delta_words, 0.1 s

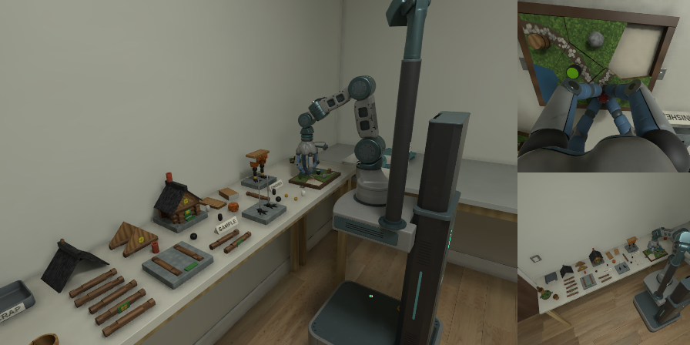R 222 518 1444, 0 100 0, -98 0 -20, 16, tips 0 -18 156, 17 0 157, 0 17 157, -18 0 157. Base. Camera 562, -1 34 94, 100 4 0

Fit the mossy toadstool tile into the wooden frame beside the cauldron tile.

R down 2 away 1 close 15t500510495i482500491m500484491r518500491 B500500500
